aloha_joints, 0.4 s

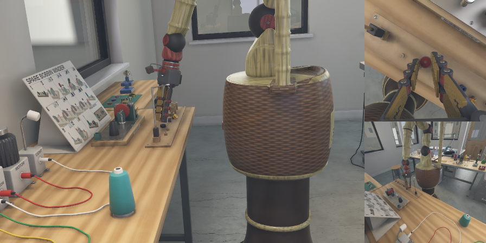R joints -8 -14 65 108 47 12 99, 413 94 65, 19 17 -97, 68 -73 0, 24. Torso joints 251. Base. Camera -77 1525 471, 27 -92 -28, -96 -26 -7
[-0.135, -0.238, 1.140, 1.883, 0.823, 0.201, 1.734, 0.18, 0.251, 0.000, 0.000, 0.000]

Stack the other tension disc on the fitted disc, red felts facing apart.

[-0.129, 0.011, 0.854, 1.812, 0.545, 0.289, 2.014, 0.14, 0.253, 0.000, 0.000, 0.000]
